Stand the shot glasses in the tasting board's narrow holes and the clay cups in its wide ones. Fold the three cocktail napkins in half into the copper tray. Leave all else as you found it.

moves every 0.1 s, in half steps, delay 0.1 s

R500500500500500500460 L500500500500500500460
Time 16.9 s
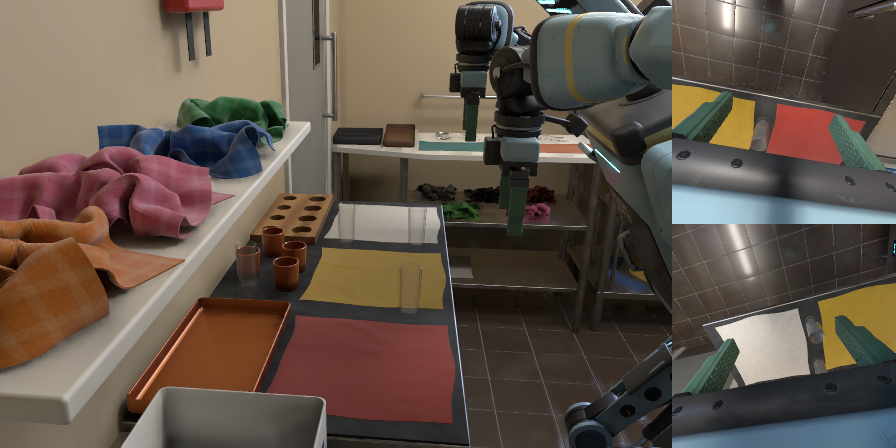C520 R566572564500600500484500401110e602533630 L562583467500600500483500401110e597517399

R498502499501500503460 L497502501499500502460
R495506497500500504460 L493504503501500503463
R490514494500500507473 L487508506502500508500
R484524492501500513500 L477514509503500514500
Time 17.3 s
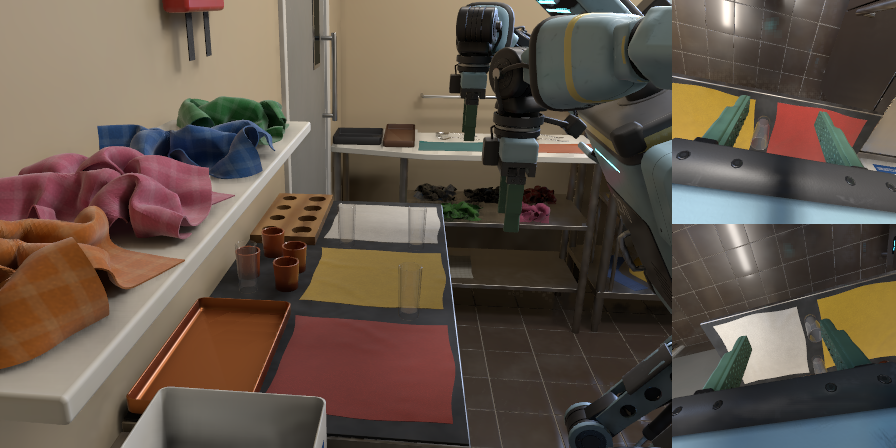C520 R565572564498600500484500401078e602533630 L561583467499600500483500401074e597517400

R478534490504500519500 L468522513504500519500
R471542486505500525500 L460526515504500524500
R469546482504500527500 L456528517503500528500
R469546482503500528500 L453528517505500529500
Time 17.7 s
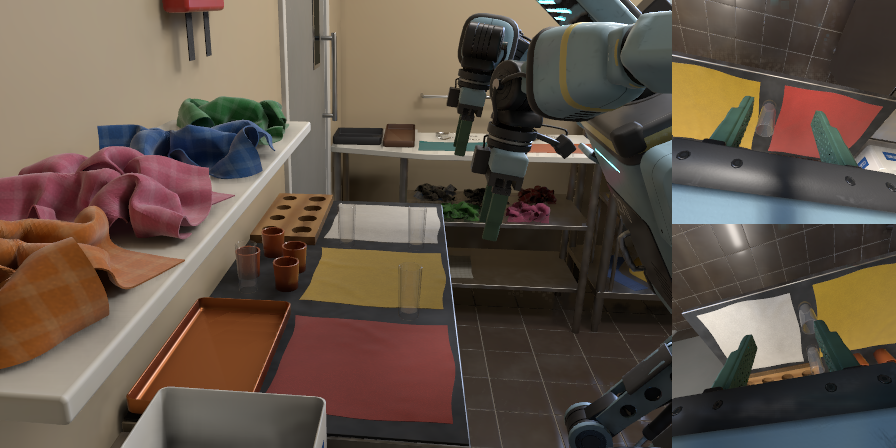C520 R560581561482598503484500401066e600535629 L553588470482598503484500401066e596517401

R468546484505500529500e489504491 L455528518505500529500e482504510
R468546484505500529500 L455528518505500529500e472516506
R467544481503500528500 L453528517506500528500e468522506
R467544481503500528500 L453526517506500528500e465528503
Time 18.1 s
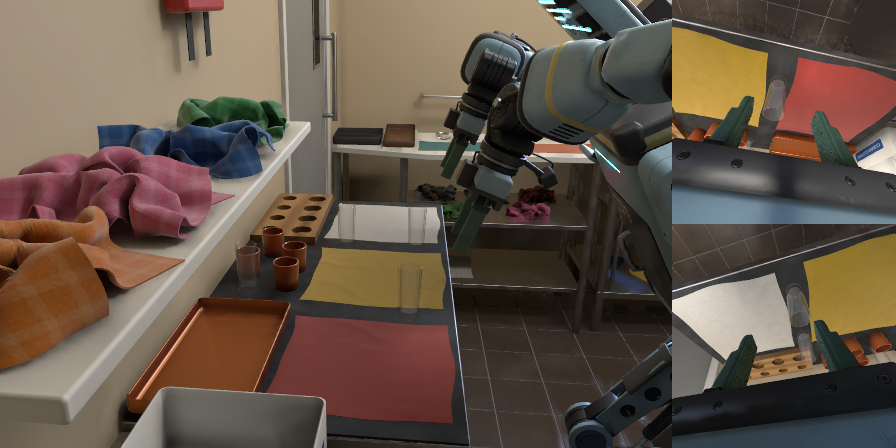C520 R552591557461592506484500401066e597537627 L543595474461592506484500401066e591518403

R472540484504500527500 L460522517504500527500e468524506
R477532488503500521500 L469518515503500521500e471522505
R484522492502500516500 L478512512503500514500e477524499
R491514496502500508500 L485508505503500509500e484522495
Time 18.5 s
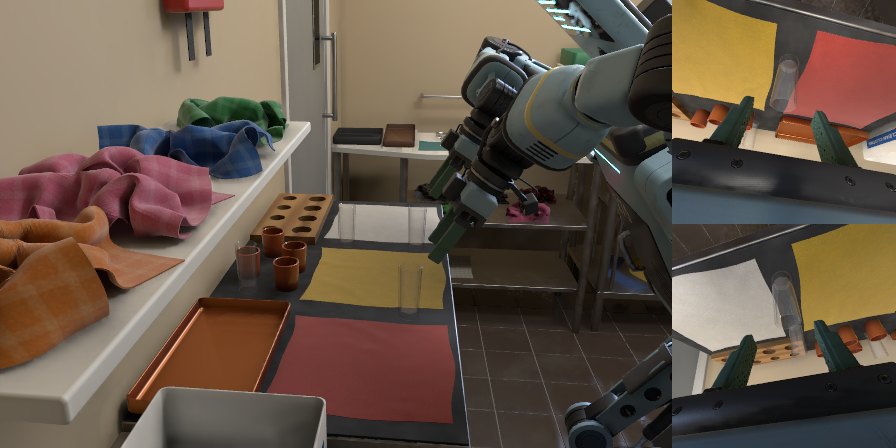C520 R547599554446584509484500401066e592539623 L534600478446584508484500401066e584523405

R497508498 L493506500501500506500e491514496
R498502499501498503500
hold
hold
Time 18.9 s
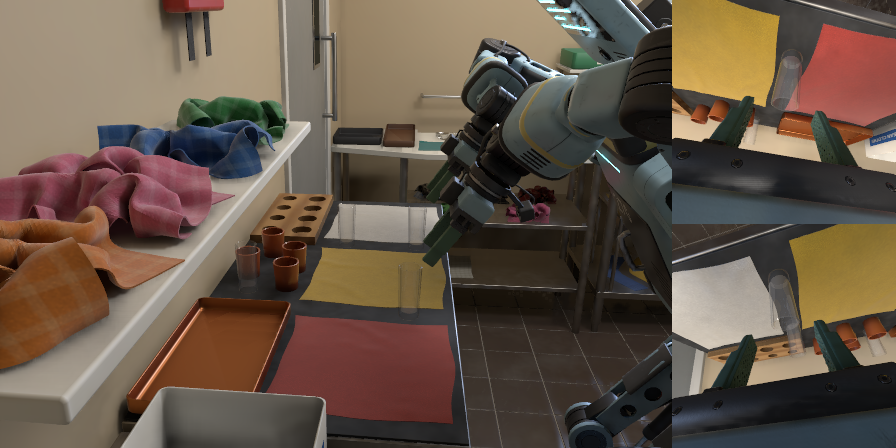C520 R546601554443582509485500401066e591540622 L533601478444582509484500401066e582526404

R500500500500502500490 L500500500500500500490
R498502499 L497502501
R496508500 L494506501
R490516501 L490514501
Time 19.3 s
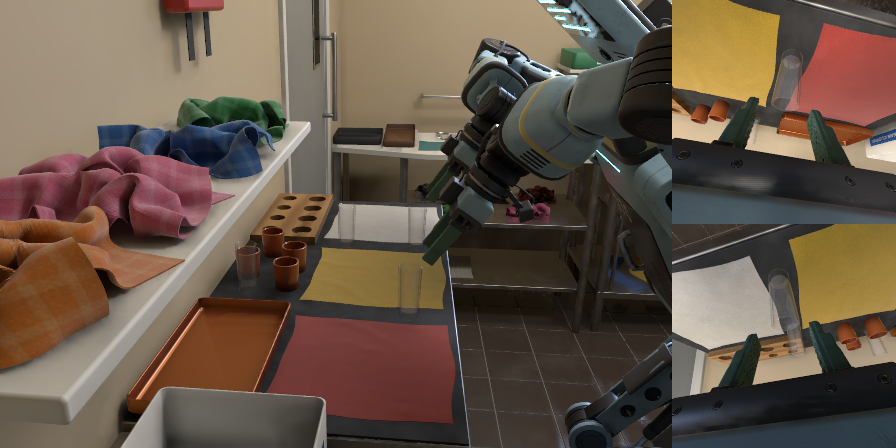C520 R545601554443582509484500401056e591540622 L533601478444582509484500401056e581526404

R486522503 L486520500
R482528503 L480528501
R477534502 L475534503
R475538503 L473536502
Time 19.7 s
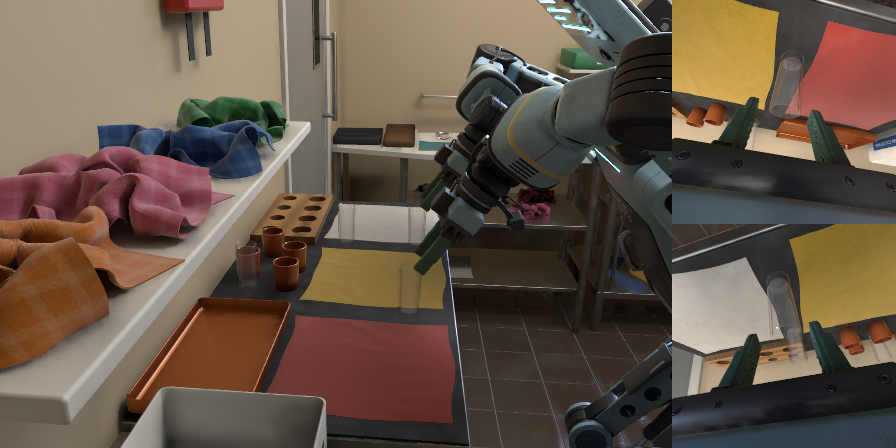C520 R542606554443582509484500401056e589543622 L529606479444582509484500401056e579528406

R475538503498500499500 L475534503e476532504
R479530503 L479528503e478536498
R486524503 L483522501e483530496
R490514501 L488514500
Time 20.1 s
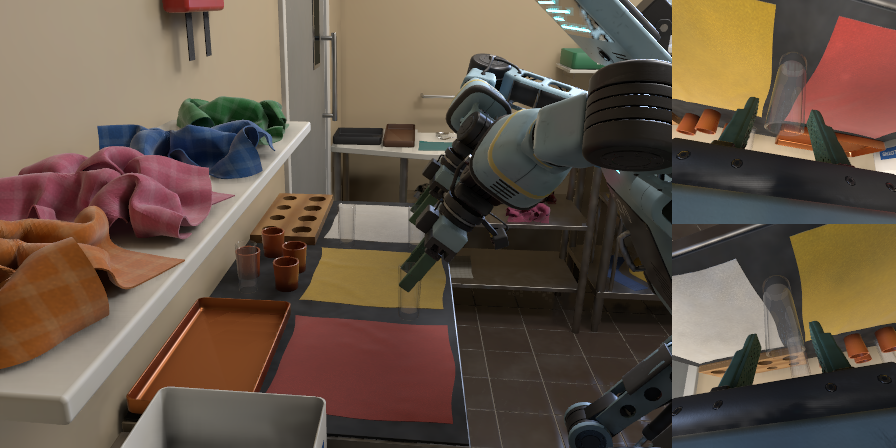C520 R537614555444582509484500401056e587549621 L523613479444582509484500401056e573534407

R494510501 L493510500
R497504501
hold
hold
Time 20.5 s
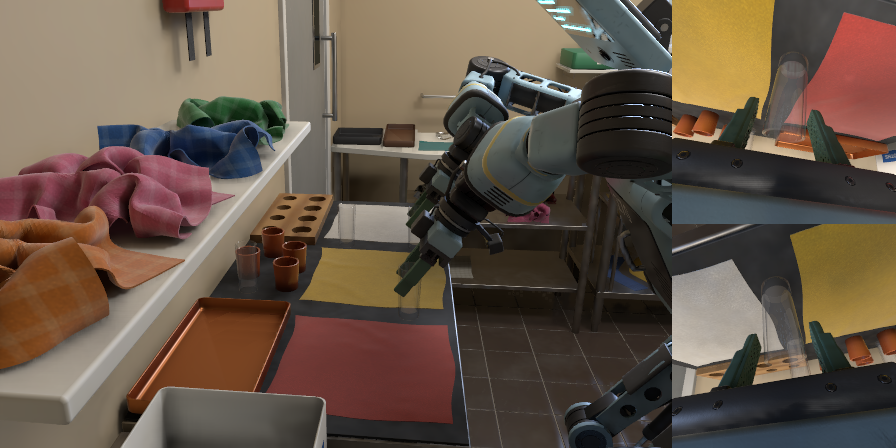C520 R536616555444582509484500401056e586550621 L522615479444582509484500401056e572536407

R500500500500500500494 L501500498500500500494
hold
R500500500500500500494 L500500500500500500494
R500500500500500500494
L500500500500500500494
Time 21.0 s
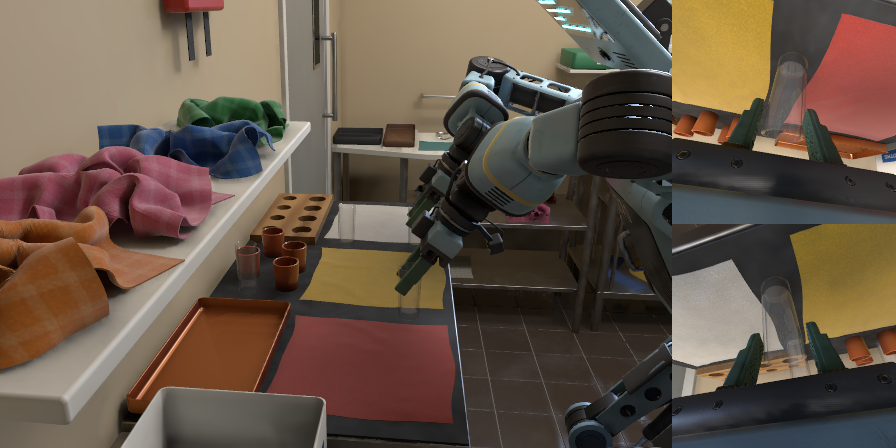C520 R536616555444582509484500401049e586550621 L522615479444582509484500401045e572536407

R500500500500500500494 L500500500
L500500500500500500494
R500498500500500500494
L500500500500500500494
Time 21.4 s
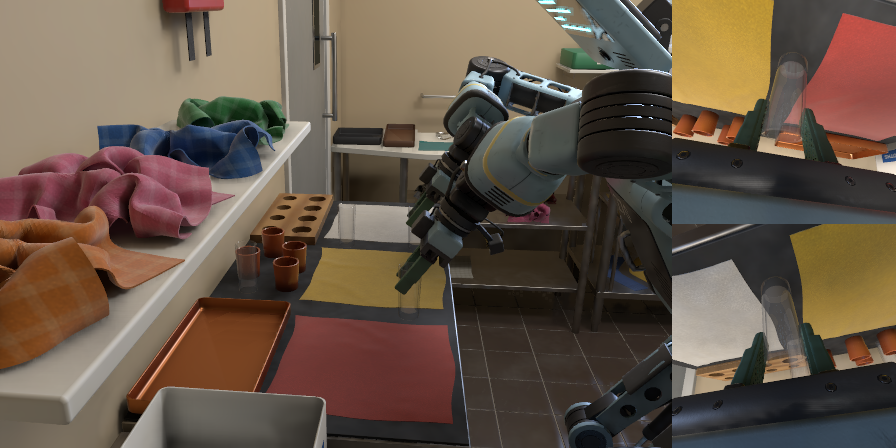C520 R536616555444582509484500401038e586550621 L522615479444582509484500401038e572536407

hold
R500500500
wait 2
R500492500 L500496500
R500484500 L500490500
R500470500 L500478500
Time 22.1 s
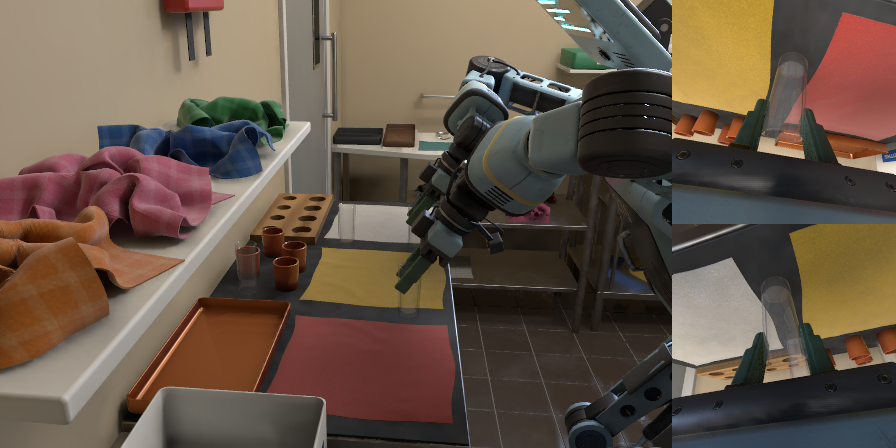C520 R536615555444582509484500401037e587550621 L522614479444582509484500401038e572536407

R501456498 L500468500
R496438495502498501500 L502458501499500502500
R489430488502492501500 L500450500499498502500
R474438474500486500500 L498446499500496500500
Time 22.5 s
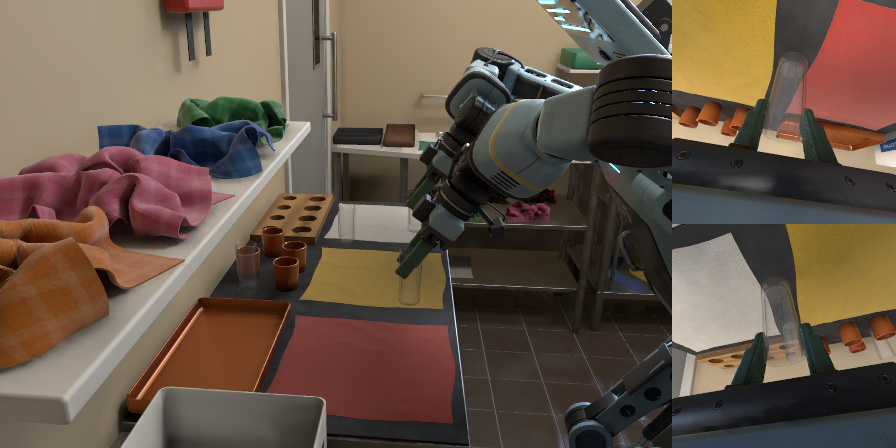C520 R535604554443582509485500401037e588545621 L522606479443582509484500401038e575533406

R459448460500480500500e493478474 L494448498500494500500
R450458451500476500500e489480469 L491450496500488500500
R450464451500474500500e486490470 L489450495500484500500
R457470460500478500500e486500477 L488456497499486502500
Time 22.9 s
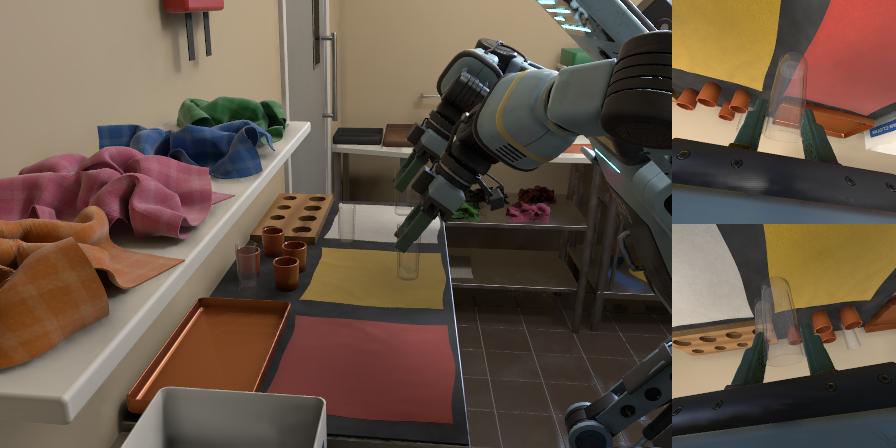C520 R526593545443582500501500400037e587540617 L521595479443582505491500400038e578527407

R466476468499482502500 L491466496499488502500
R476486478499488502500 L492476497502492501500
R487492487500494500500 L497486498500494500500
R494494494500496500500
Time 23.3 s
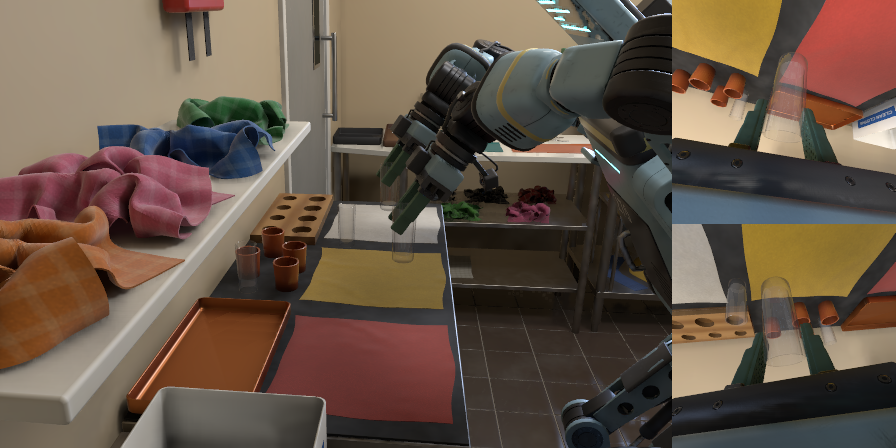C520 R519589539443582493513500401037e585540612 L519588478442582501499500400038e580524409

hold
hold
hold
hold
B506496495
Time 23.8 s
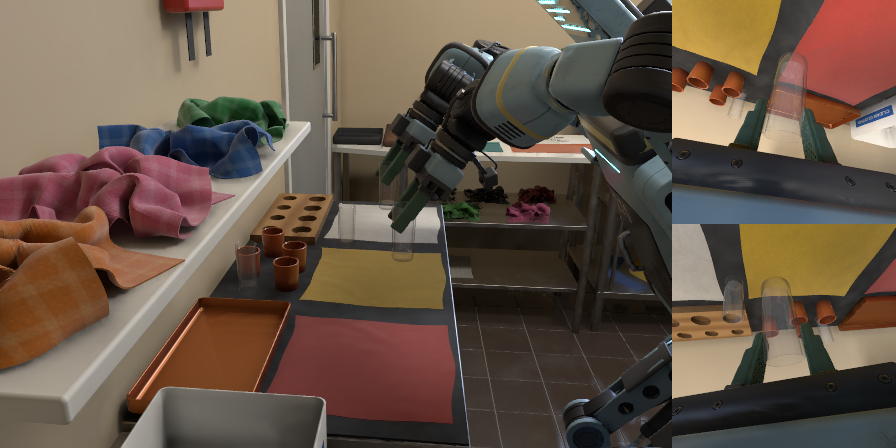C520 R519588539443582492514500401037e584540611 L519588478442582500500499400038e580523409

B516490487
B527483478
R493506507 B537477469
L494502506 B545472463
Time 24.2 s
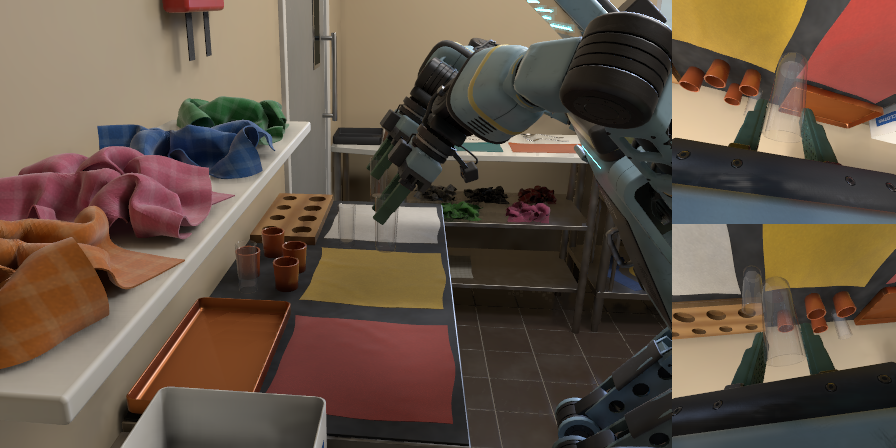C520 R515588548443582495510501401037e582540619 L513588487442581502496500400038e571523417

B549469459
B551467457
B551467457
B549469459
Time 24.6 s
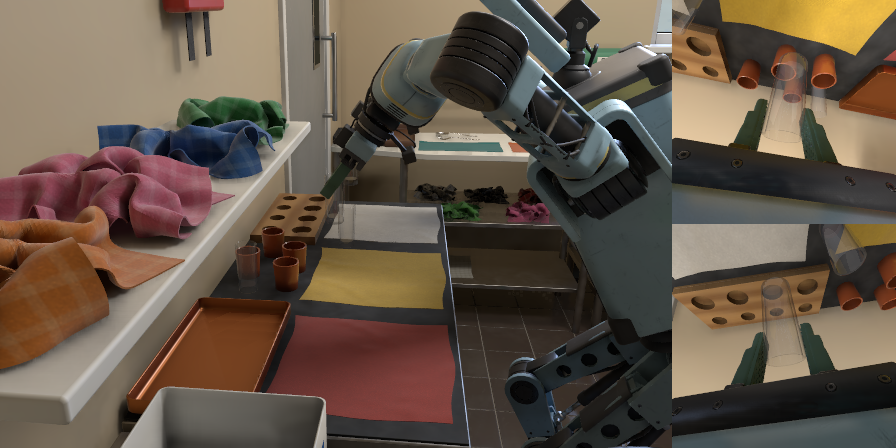C520 R501588583443582501498500400037e578540645 L492588523443582509484499401038e541523446

B544472464
B536477470
B527483477
B516490486
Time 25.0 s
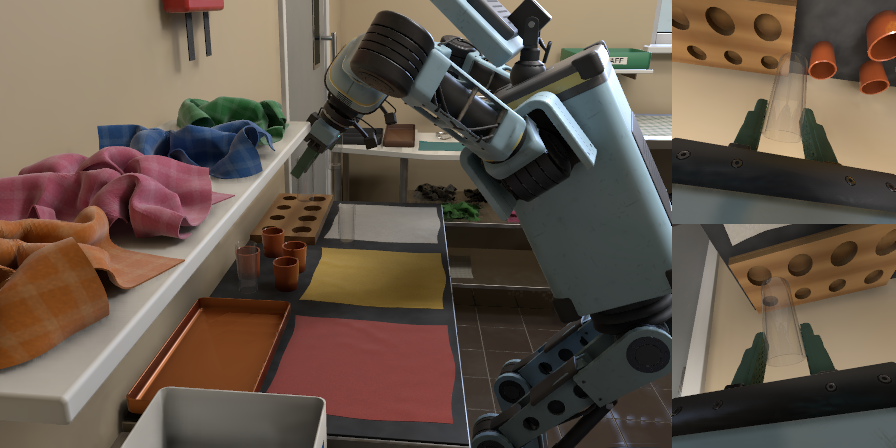C520 R493589620443582508486500401037e577540669 L476588562445582515472499404038e517523476

B506497495
hold
hold
hold
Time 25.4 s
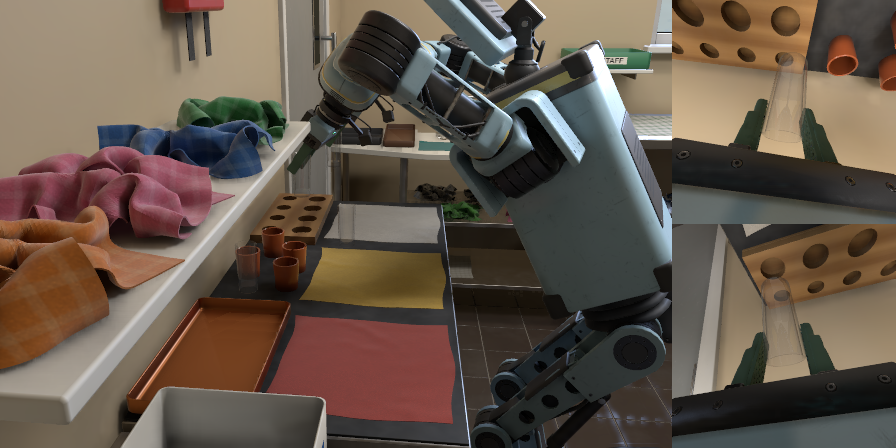C520 R492588624443582509484500401037e577540674 L475588566445582517471499404038e513523483

hold
hold
hold
hold
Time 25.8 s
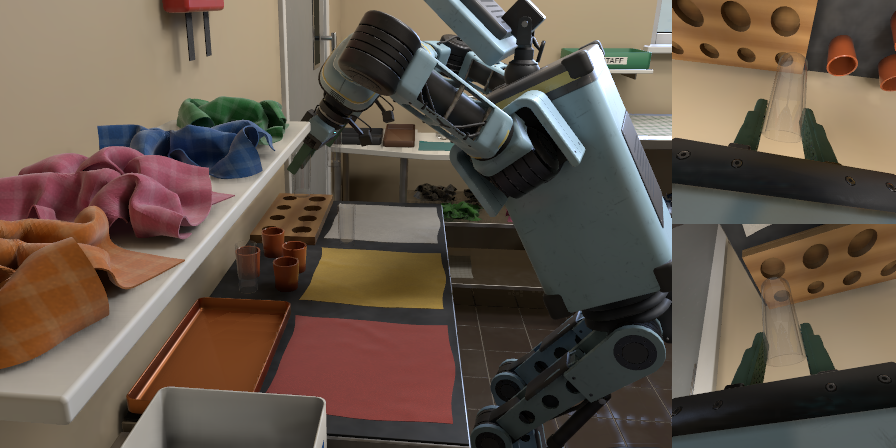C520 R492588624443582509484500401037e577540674 L475588566445582517471499404038e513523482

R494502501 L497502501
R489504502 L492504505e488516500
R481510504 L486510507e482526503
R470514507 L477514506500498500500e483522508
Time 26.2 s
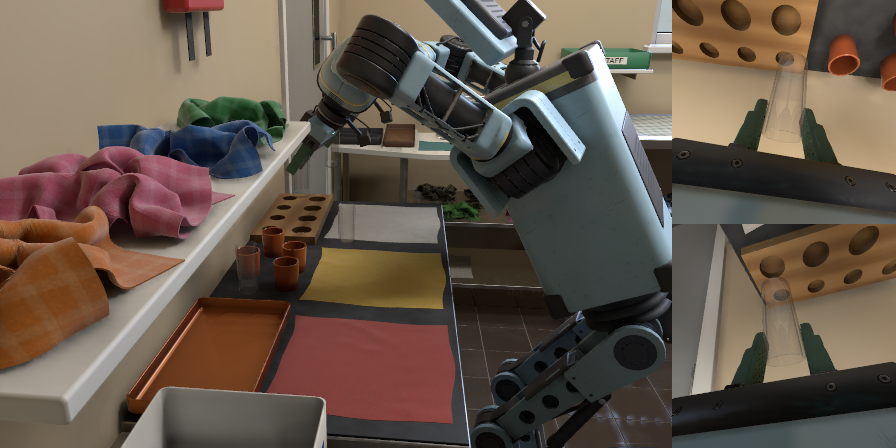C520 R491589625443582509484500401037e576541674 L474589567445582517471499404038e512525483

R457518508 L470518509
R449522510 L465522513500498500500
R446526510 L461526516e478524519
R445526512 L461526516500498500500e474536514
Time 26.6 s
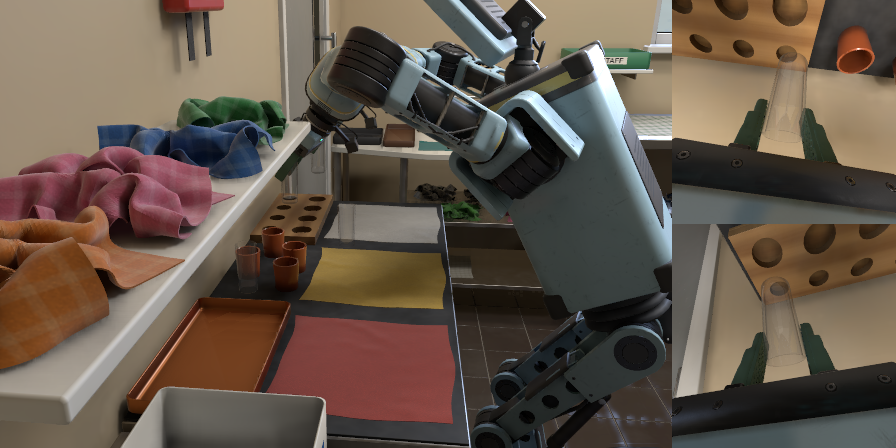C520 R481594627444582509484500401037e571545671 L467593569445582516472499404038e508529486

R445524512 L462526514e479530518
R446526510 L466528512502498501500e484524518
R452530507 L474532512502498501500e481532514
R462540507 L480538509e480540509
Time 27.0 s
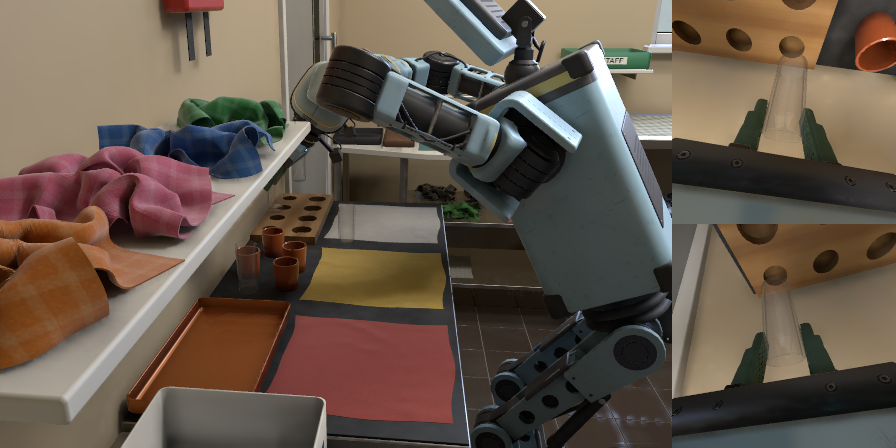C520 R469599629444582509484500401037e565550665 L459599572444582515474500404038e503535490

R475540505 L485536505
R486534503 L491528503
R494524501 L498518503
R497514501 L500512500
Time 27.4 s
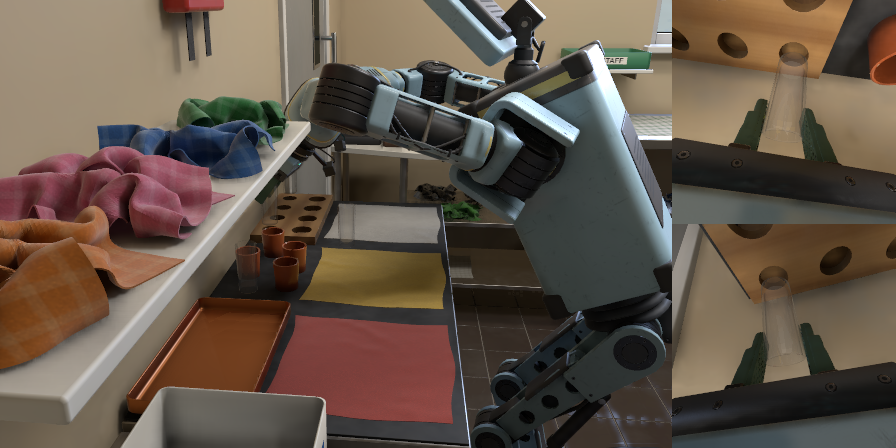C520 R464607630443582509484500401037e562556662 L456606573444582515474500403038e500541492

R500508500
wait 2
R500498500
hold
R500500500 L500500500
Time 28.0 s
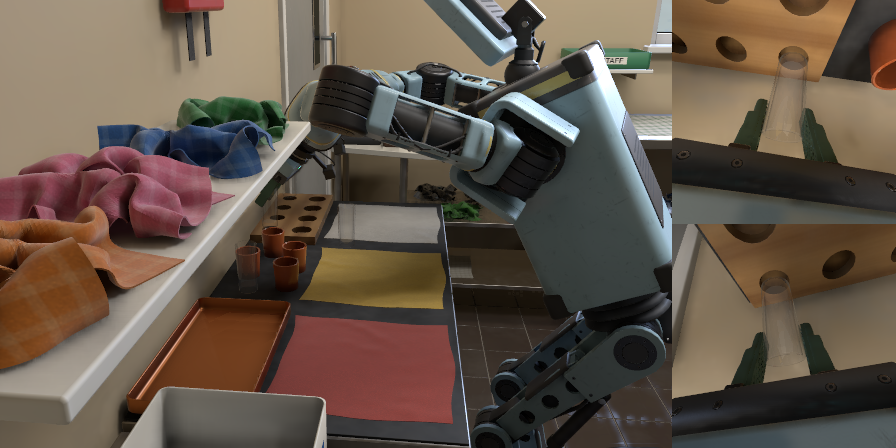C520 R464609630443582509484500401037e561557662 L456608573444582515474500404038e500542492

R500502500 L500502500
R500506500 L500506500
R500510500 L500510500
R500514500 L500514500
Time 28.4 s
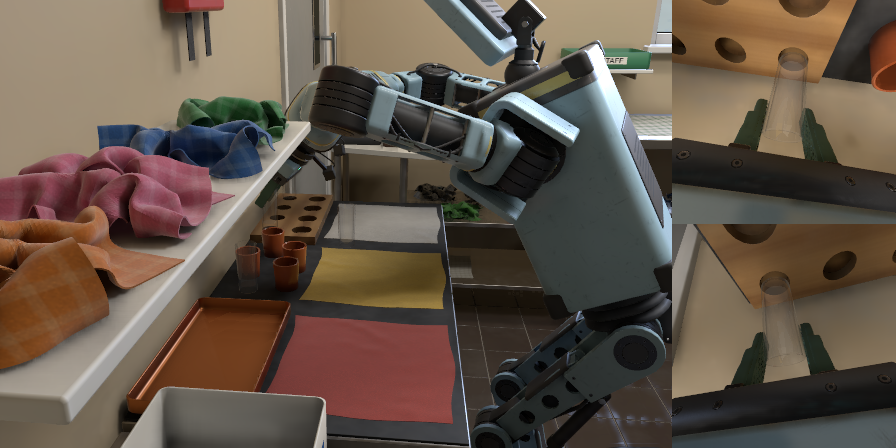C520 R464610630443582509484500401037e561557662 L456609573444582515474500403038e500542492

R500514500 L502516501
R500512500 L502514501
R500510500 L500512500
R502508501
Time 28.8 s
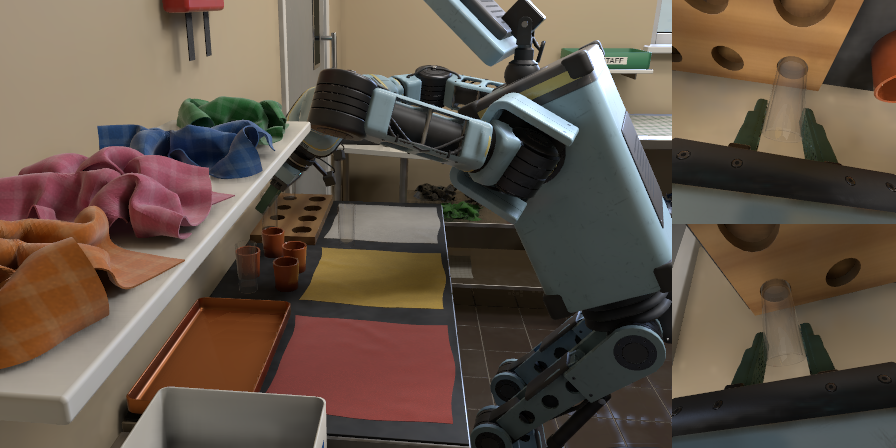C520 R463613630443582509484500401037e561559662 L456612573444582515474500403038e499543493

R502506501 L499504502
hold
R500500500 L500500500
hold
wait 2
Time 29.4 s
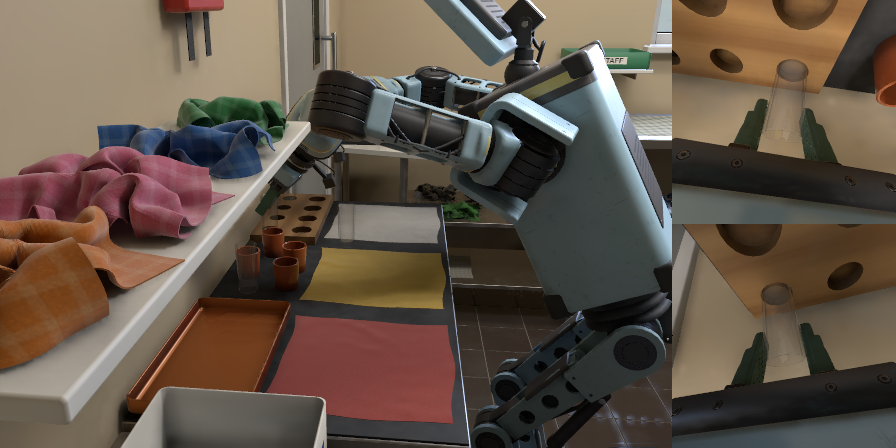C520 R464614630443582509484500401037e561559662 L456613574444582515474500403038e499544493

R500500500500500500518 L500500500500500500518
hold
hold
hold
R500500500
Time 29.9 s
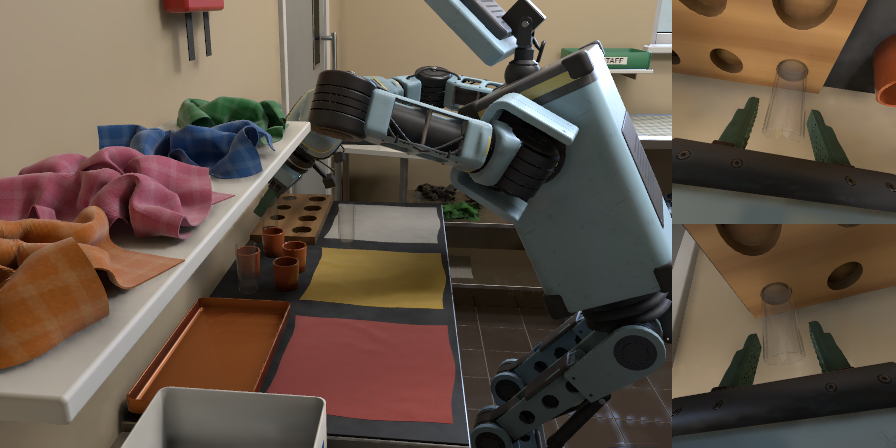C520 R464614630443582509484500401055e561559662 L456613574444582515474500403056e499544493

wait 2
R503496499 L506494499
R506492499 L509486497
R510484499 L517474496
R516478498 L525464495
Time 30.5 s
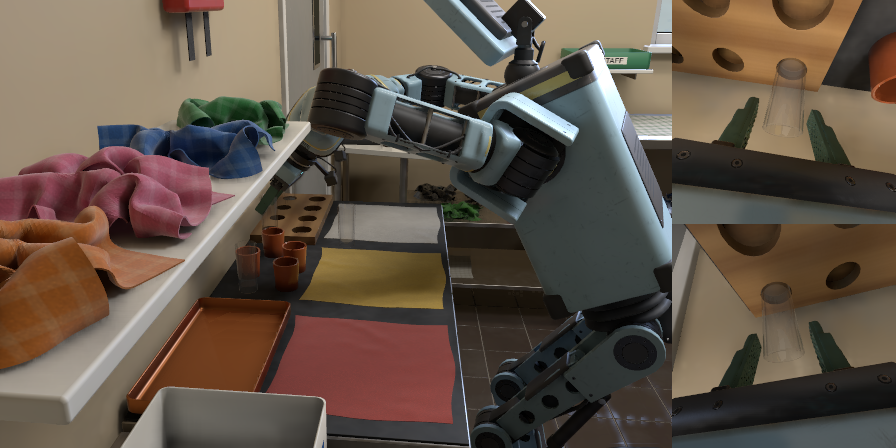C520 R464613630443582509484500401055e561559663 L457611573444582515474500403056e499543492

R523470498 L534450491
R527462496 L542442487498502499500e516476475
R528460494 L543444478497510498500
R526462493 L540456471493518496500
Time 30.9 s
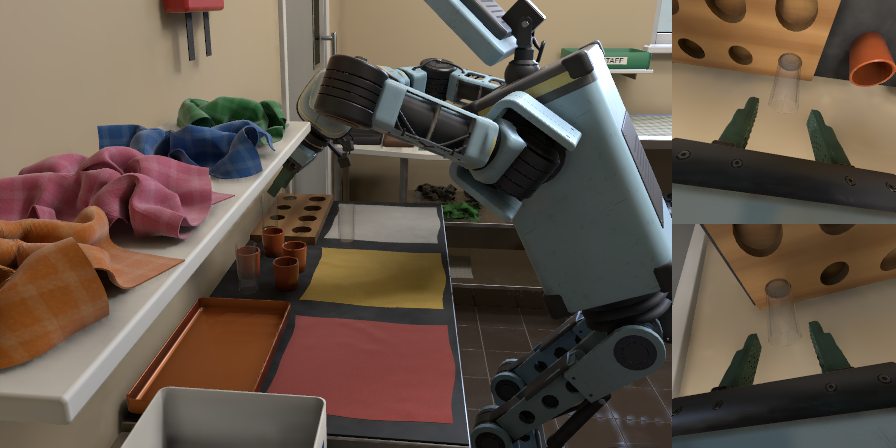C520 R470606629443582509484500401055e564555665 L465600571445582516472499404056e502538488

R528466487 L532474468492522495500
R528468482500498500500 L525488469489526495500
R529476473 L522494466489528495500
R527482465498498499500 L522494466489528495500
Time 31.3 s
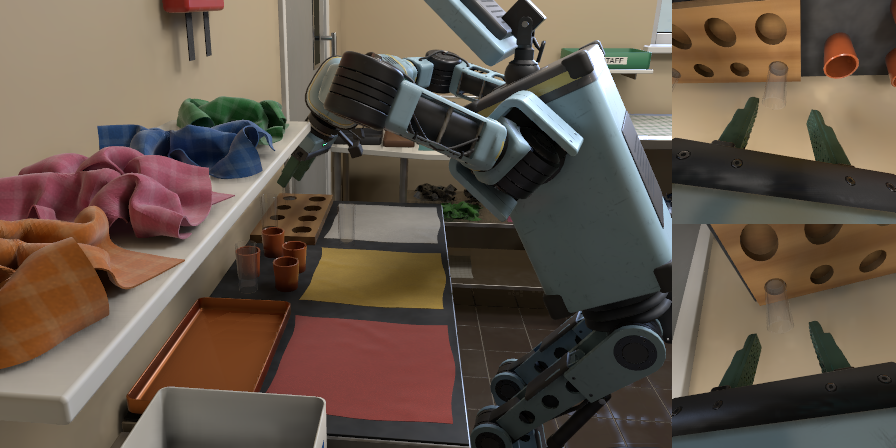C520 R476598626443582509485500401055e567549668 L472594564451585520455494411056e507536478

R523490460498496499500 L522496466489528495500
R521494456500496500500 L522496466489528495500
R521496456500496500500 L522494466490528494500
R519498455500496500500e497484486 L522494466490528494500
